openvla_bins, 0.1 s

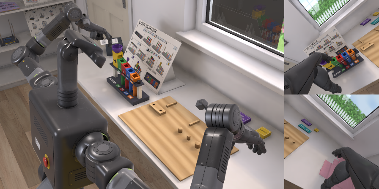R 289 180 1004, 3 84 55, 85 -31 43, 96, tips 15 -12 123, 21 106 124, 4 106 125, -13 107 122, -28 104 102. L -203 -231 1633, 5 85 53, -85 31 -42, 87, tips 15 4 125, 23 -98 126, 7 -98 126, -10 -40 66, -21 -39 59. Base. Camera 985, -3 -83 -55

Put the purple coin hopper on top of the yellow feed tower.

128 128 128 128 128 128 255 128 128 128 128 128 128 128 128 128 128 128 128 128 128 128 128 128 128 128 128 128 231 128 128 128 128 128 128 128 128 128 128 128 128 128 128 128 128 128 128
